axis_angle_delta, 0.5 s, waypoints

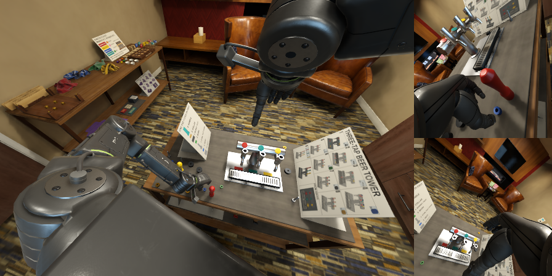R 408 57 569, 0 0 -100, 100 0 0, 81, tips 13 -10 103, 18 89 104, 3 90 105, -11 90 102, -24 88 86. L 345 182 62, 0 0 -100, -92 40 0, 23, tips 13 -15 105, 13 -64 105, 5 -37 62, -8 -34 55, -17 -33 50. Base. Camera 120 40 774, 56 32 -77, 49 -87 0

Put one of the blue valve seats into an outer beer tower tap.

right position: 0.0 0.0 0.0; rotation: -0.23 -0.97 0.09 0.1
left position: 0.0 -0.1 -4.0; gripper: 2.3; thumb: 0.0 0.0 0.0; index: 0.0 0.0 0.0; middle: 0.0 0.0 0.1; ring: 0.0 0.0 0.0; little: 0.0 0.0 0.0
base: 0.0 0.0 0.0
